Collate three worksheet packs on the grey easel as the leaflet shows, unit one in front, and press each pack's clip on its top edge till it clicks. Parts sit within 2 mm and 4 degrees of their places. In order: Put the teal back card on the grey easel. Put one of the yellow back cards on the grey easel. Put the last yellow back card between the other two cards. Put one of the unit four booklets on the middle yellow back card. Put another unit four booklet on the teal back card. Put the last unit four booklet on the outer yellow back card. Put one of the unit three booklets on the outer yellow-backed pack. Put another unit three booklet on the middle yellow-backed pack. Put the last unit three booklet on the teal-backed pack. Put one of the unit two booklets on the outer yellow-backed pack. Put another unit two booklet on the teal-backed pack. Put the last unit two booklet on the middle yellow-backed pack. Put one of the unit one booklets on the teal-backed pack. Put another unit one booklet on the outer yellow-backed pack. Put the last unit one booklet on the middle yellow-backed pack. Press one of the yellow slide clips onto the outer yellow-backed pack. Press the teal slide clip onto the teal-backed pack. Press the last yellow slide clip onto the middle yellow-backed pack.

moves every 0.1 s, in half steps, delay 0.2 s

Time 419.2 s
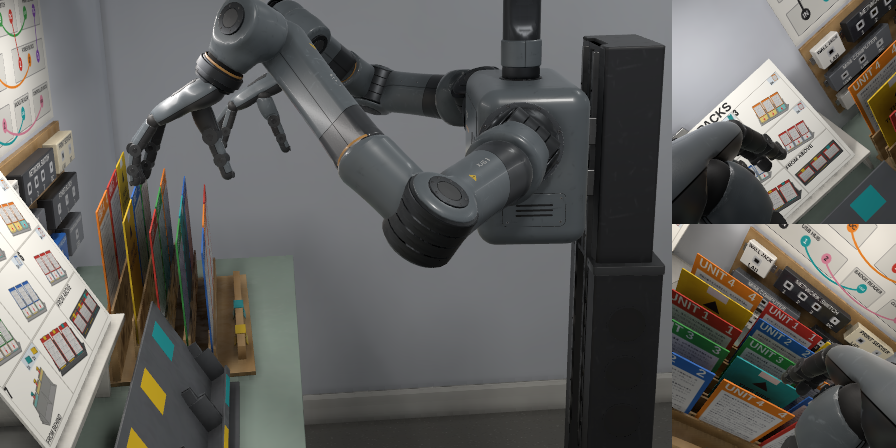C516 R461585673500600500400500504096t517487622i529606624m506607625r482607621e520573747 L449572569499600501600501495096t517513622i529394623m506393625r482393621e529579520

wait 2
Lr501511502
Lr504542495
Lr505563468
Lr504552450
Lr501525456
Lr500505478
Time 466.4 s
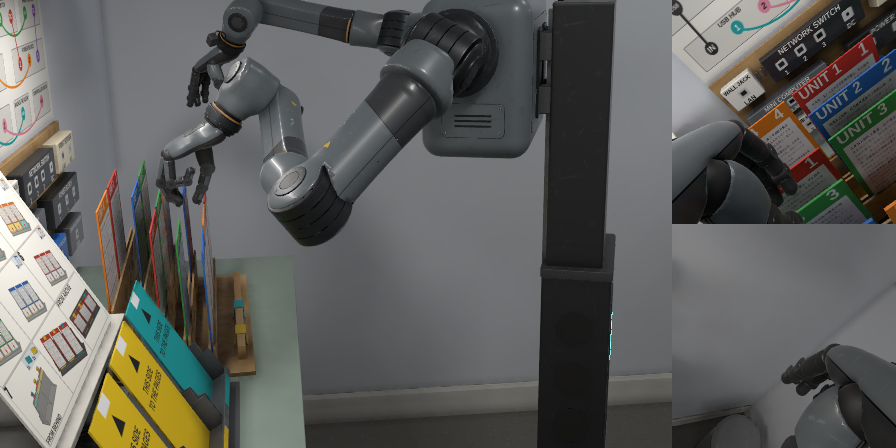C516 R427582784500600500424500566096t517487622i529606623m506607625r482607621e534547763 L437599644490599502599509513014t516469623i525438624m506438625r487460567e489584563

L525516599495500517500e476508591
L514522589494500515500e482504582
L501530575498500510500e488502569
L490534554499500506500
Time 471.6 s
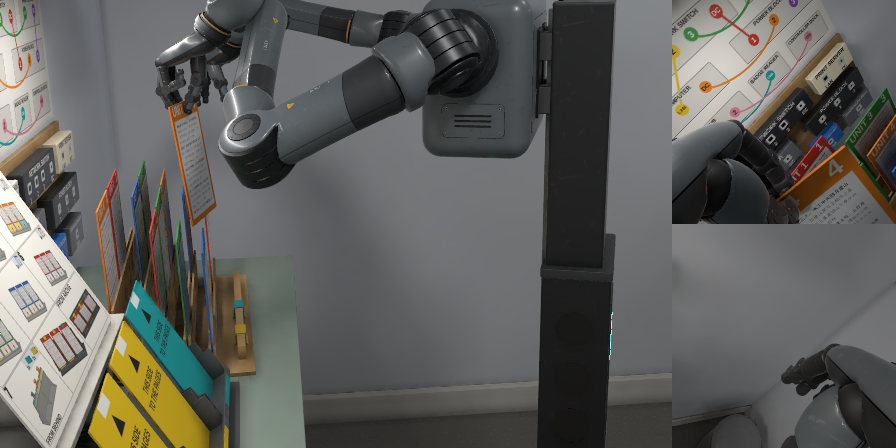C516 R427582784500600499424500565096t517487622i529606623m506607625r482607621e534547763 L433562660496600500598504479000t516460623i524446624m506447625r487458557e472567580

L496488395499492494500e528440382
L494496396499488496500e543454388
L492502396500486498500
L490506396500486498500
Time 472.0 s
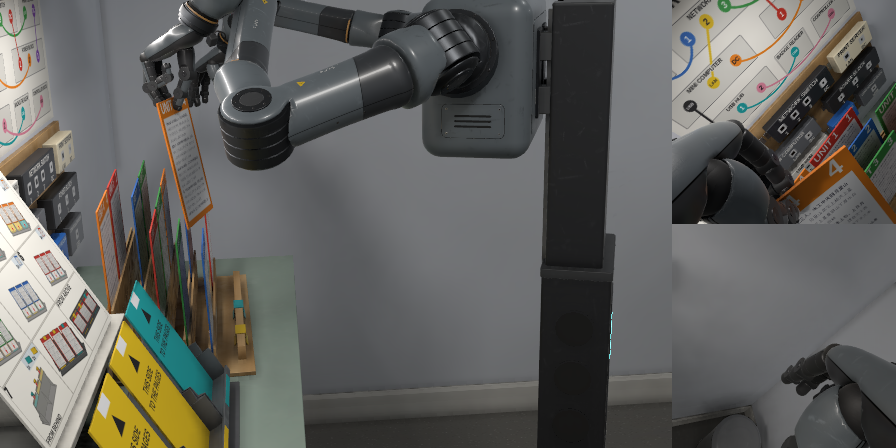C516 R427582784500600499424500565096t517487622i529606623m506607625r482607621e534547763 L432559637500600500599500483000t516460623i524446624m506447625r487458557e478555555

L488512397499486496500
L490520398499488494500
L491526400499488492500
L491532400498490490500
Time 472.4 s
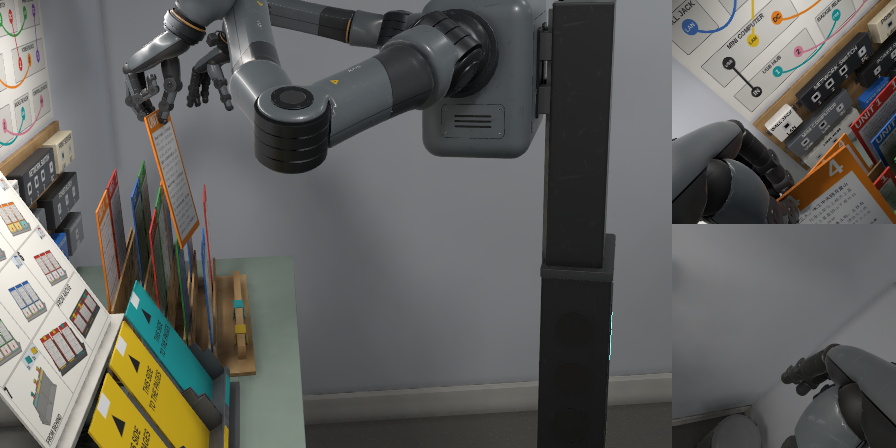C516 R427582784500600499424500565096t517487622i529606623m506607625r482607621e534547763 L430562614502600501600498493000t516460623i524446624m506447625r487458557e491555539

L491536402500492486500
L491542404500492484500
L492546406500494484500
L494548406500496484500
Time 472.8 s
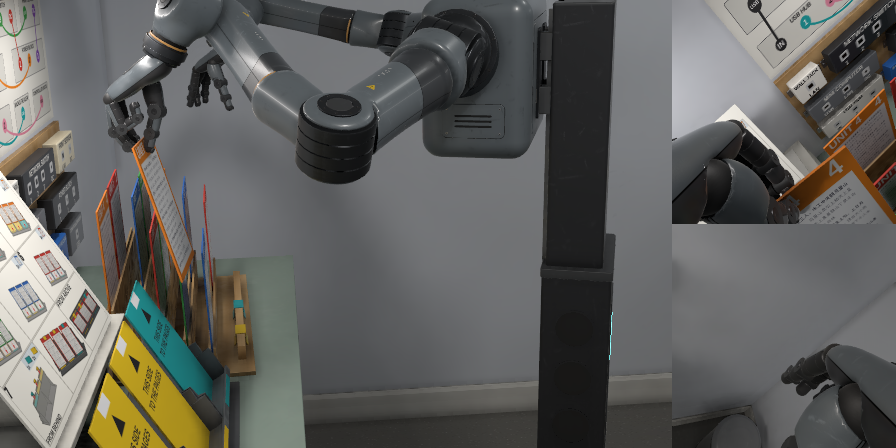C516 R427582784500600499424500565096t517487622i529606623m506607625r482607621e534547763 L428569595511599501599489499000t516460623i524446624m506447624r487458557e502556532

L494550408500496484500
L494550410500496484500
L494552408500496484500
L494552410500498486500t506468484i499517492m500517491r500499499
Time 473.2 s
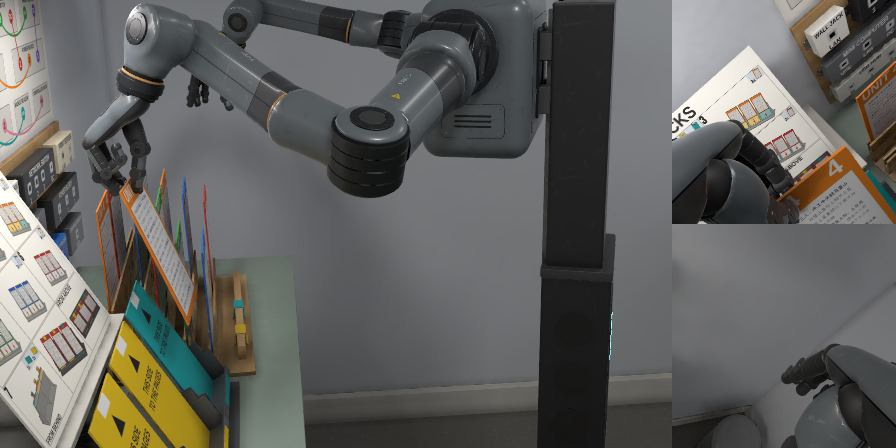C516 R427582784500600499424500565096t517487622i529606623m506607625r482607621e534547763 L427580574523597503597477502000t516460623i524446624m506447624r487458557e511559528

L492552410500498488500
L493548414498496490500
L494544422499496492500
L494536434e507514503
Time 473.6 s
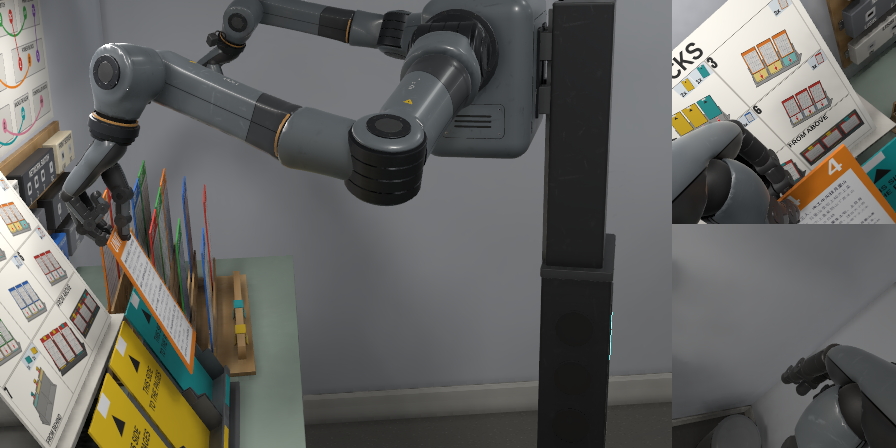C516 R427582784500600499424500565096t517487622i529606623m506607625r482607621e534547763 L426591554533594504594467504000t517460623i524446624m506448625r486457556e516561526

L496528446e503520506
L498520462500498498500
L498512476
L498504488
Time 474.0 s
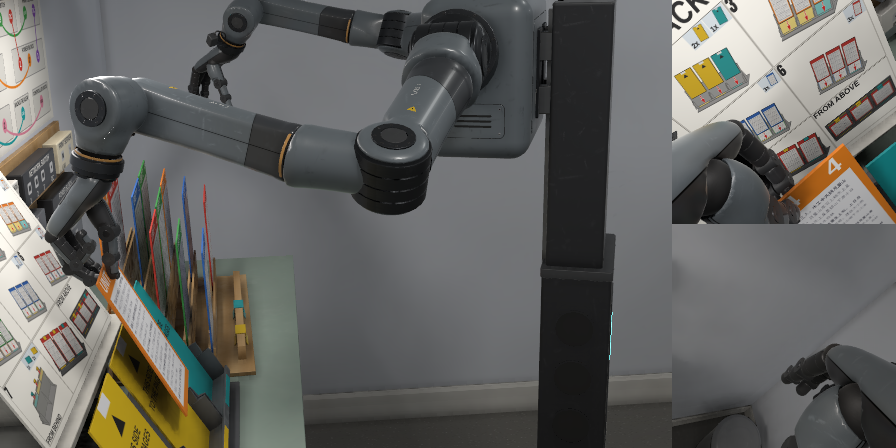C516 R427582784500600500424500565096t517487622i529606623m506607625r482607621e534547763 L425599540535593505593464505000t517460623i524446624m506448625r486457556e518564527

L499500496
hold
hold
L502506500500502502500
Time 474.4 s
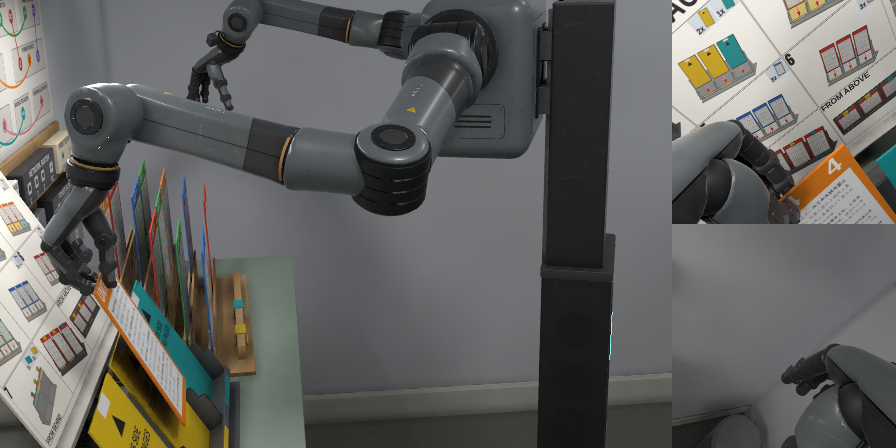C516 R427582784500600500424500565096t517487622i529606623m506607625r482607621e534547763 L425600538536593505593464506000t517460623i524446624m506448625r486457556e518565527

L504516501501506506500
L517532503502508512500
L529544506502508516500
L541550506500504516500
